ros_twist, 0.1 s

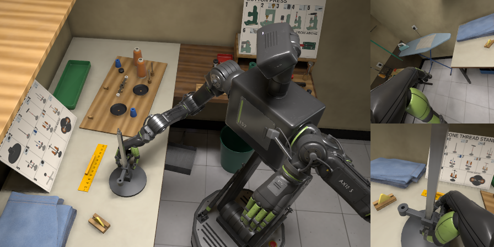R 470 -297 108, 39 32 -86, 67 -75 3, 26, tips 15 18 124, 15 75 125, 6 43 74, -10 40 66, -21 39 60. L 342 257 447, 0 -1 -100, -100 0 0, 96, tips 15 12 123, 21 -106 124, 4 -106 125, -13 -107 122, -28 -104 102. Base. Camera 793 489 1311, -41 -52 -75, -80 60 2

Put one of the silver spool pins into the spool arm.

right_twist: {linear: {x: -0.042, y: -0.023, z: 0.089}, angular: {x: 0.00, y: 0.00, z: 0.00}}
right_gripper: {position: 0.026}
right_thumb: {thumb_x: 0.000, thumb_y: 0.000, thumb_z: 0.000}
right_index: {index_x: 0.000, index_y: 0.000, index_z: 0.000}
right_middle: {middle_x: 0.000, middle_y: 0.000, middle_z: 0.000}
right_ring: {ring_x: 0.000, ring_y: 0.000, ring_z: 0.000}
right_little: {little_x: 0.000, little_y: 0.000, little_z: 0.000}
left_twist: {linear: {x: 0.000, y: 0.000, z: 0.000}, angular: {x: 0.00, y: 0.00, z: 0.00}}
left_gripper: {position: 0.096}
left_thumb: {thumb_x: 0.000, thumb_y: 0.000, thumb_z: 0.000}
left_index: {index_x: 0.000, index_y: 0.000, index_z: 0.000}
left_middle: {middle_x: 0.000, middle_y: 0.000, middle_z: 0.000}
left_ring: {ring_x: 0.000, ring_y: 0.000, ring_z: 0.000}
left_little: {little_x: 0.000, little_y: 0.000, little_z: 0.000}
cmd_vel: {linear: {x: 0.000, y: 0.000}, angular: {z: 0.00}}
